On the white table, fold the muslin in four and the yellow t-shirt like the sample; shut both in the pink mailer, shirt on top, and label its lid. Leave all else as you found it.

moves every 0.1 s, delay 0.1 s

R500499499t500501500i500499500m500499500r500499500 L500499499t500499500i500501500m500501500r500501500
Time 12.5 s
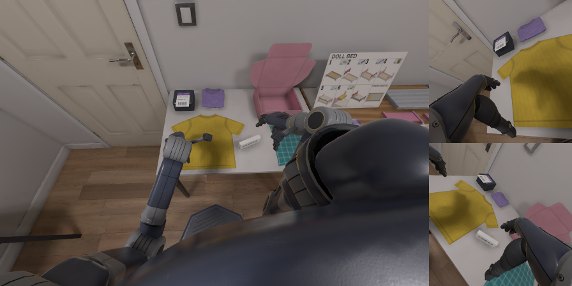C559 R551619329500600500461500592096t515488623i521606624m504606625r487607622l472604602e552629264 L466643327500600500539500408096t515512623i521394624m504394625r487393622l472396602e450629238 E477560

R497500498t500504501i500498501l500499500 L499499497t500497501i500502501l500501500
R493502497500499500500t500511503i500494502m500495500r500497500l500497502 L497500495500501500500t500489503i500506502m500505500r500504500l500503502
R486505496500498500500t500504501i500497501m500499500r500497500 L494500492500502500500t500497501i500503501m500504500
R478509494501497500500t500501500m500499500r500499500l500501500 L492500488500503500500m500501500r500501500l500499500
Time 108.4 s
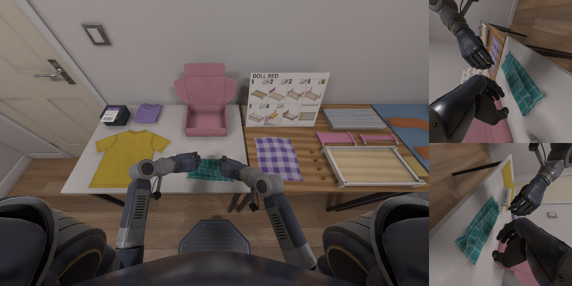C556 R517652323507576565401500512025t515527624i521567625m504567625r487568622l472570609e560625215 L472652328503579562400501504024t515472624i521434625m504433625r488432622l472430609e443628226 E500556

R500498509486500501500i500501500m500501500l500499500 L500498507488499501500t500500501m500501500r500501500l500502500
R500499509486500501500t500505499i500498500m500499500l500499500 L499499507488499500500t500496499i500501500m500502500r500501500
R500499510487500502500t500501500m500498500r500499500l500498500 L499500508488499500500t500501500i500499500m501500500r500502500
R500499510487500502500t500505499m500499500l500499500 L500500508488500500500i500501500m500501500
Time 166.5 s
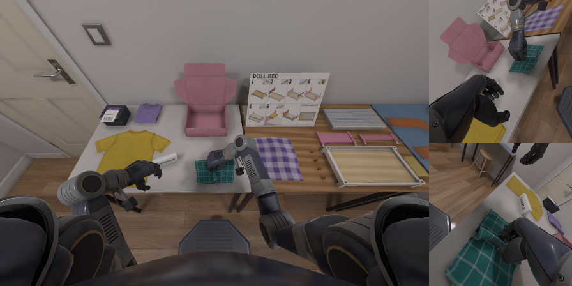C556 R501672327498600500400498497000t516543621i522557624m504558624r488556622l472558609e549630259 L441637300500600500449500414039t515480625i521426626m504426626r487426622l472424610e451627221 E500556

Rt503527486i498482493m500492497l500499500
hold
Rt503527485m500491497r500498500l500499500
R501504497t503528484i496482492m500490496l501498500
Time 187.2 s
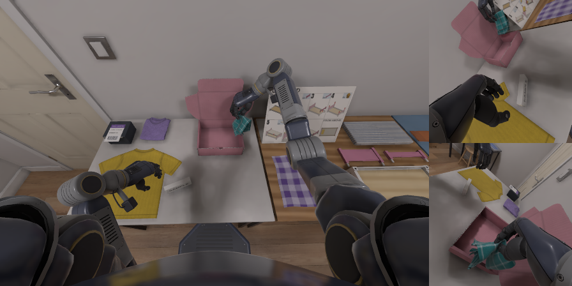C556 R531625372500600500400500496000t510548621i522554625m504561627r488550622l472551609e569596306 L441637299500600500449500414039t515480625i521426626m504426626r487426622l472424610e451627220 E500556

R524502498
R521502498
R518503499500500499500
R512504500
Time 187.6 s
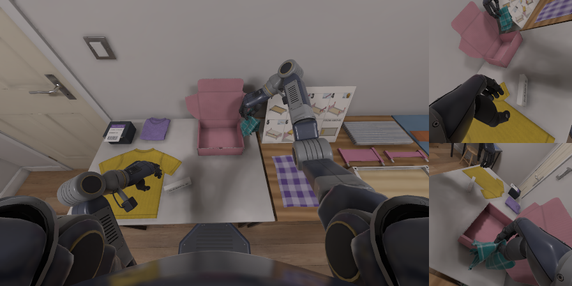C556 R541626372500600500400500496000t510548621i522554625m504561627r488550622l472551609e573596305 L441637299500600500449500414039t515480625i521426626m504426626r487426622l472424610e451627220 E500556

R507507499500500498500
R504512499500500498500
R502518499500500497500
R501522499500500497500
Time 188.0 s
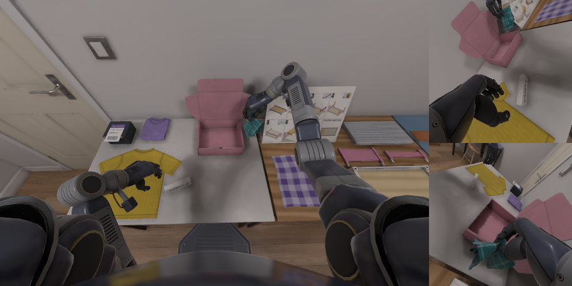C556 R545630372502600500400502496000t510548621i522554625m504561627r488550622l472551609e574596304 L441637299500600500449500414039t515480625i521426626m504426626r487426622l472424610e451627220 E500556

R500523499501500497500
R500520499501500497500
R498517498500500496500
R492514498500500496500
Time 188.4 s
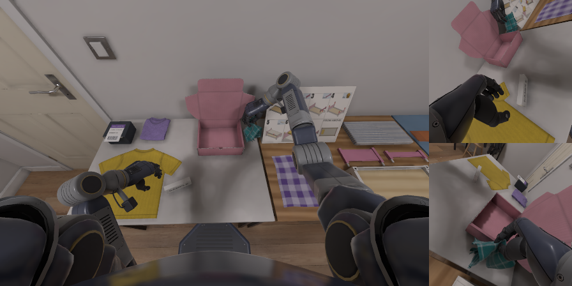C556 R546639372506600500400506496000t510548621i522554625m504561627r488550622l472551609e573599303 L441637299500600500449500414039t515480625i521426626m504426626r487426622l472424610e451627220 E500556

R486512499501500496500e496502500
R482510499501500495500
R479510499500500495500
R478509499500500496500
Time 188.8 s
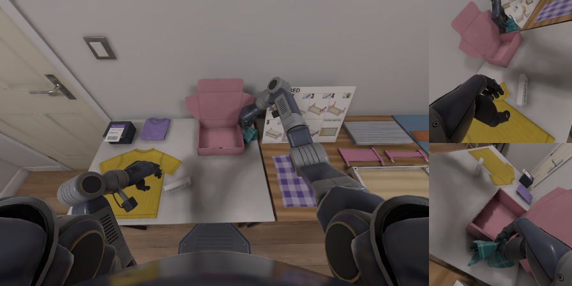C556 R541645372513599501401513496000t510548621i522554625m504561627r488550622l472551609e571600302 L441637299500600500449500414039t515480625i521426626m504426626r487426622l472424610e451627220 E500556

R479508499501500497500
R480508499501500497500
R481508499501500497500
R481507499500500497500
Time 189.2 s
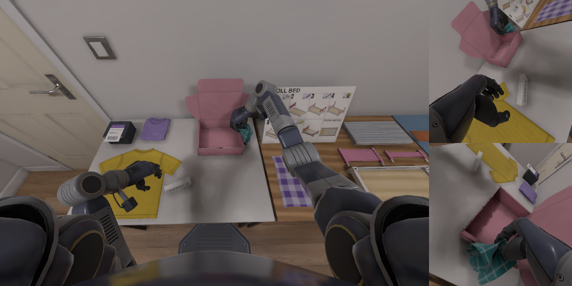C556 R532649372519598501402519496000t510548621i522554625m504561627r488550622l472551609e566601303 L441637299500600500449500414039t515480625i521426626m504426626r487426622l472424610e451627220 E500556

R482507499500500497500
R484505500501500497500
R485504499500500498500
R487503499500500498500
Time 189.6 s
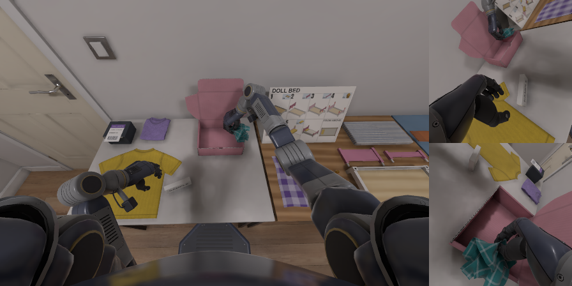C556 R524653373524597501403524496000t510548621i522554625m504561627r488550622l472551609e561600304 L441637299500600500449500414039t515480625i521426626m504426626r487426622l472424610e451627220 E500556

R491502499
R494501499
R497501499
R498500499
